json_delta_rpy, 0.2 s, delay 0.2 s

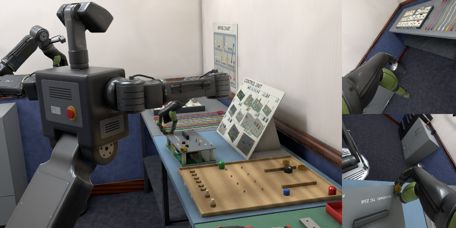R 447 -19 82, 0 -2 -100, -35 94 -2, 17, tips 15 30 124, 24 61 125, 6 63 125, -10 41 57, -22 41 52. L 300 501 322, 0 0 -100, -94 -35 1, 96, tips 15 12 123, 21 -106 124, 4 -106 125, -13 -107 122, -28 -104 102. Base. Camera -821 -1066 579, 75 61 -25, 62 -78 -5

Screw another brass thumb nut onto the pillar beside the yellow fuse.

{"right": {"position": {"x": 0.6, "y": 0.7, "z": 0.1}, "rotation": {"roll": 0.0, "pitch": 0.1, "yaw": -13.6}, "grip": 0.02, "middle": {"middle_x": -0.5, "middle_y": -1.2, "middle_z": -0.5}}, "left": {"position": {"x": -0.3, "y": 0.3, "z": -0.1}}}
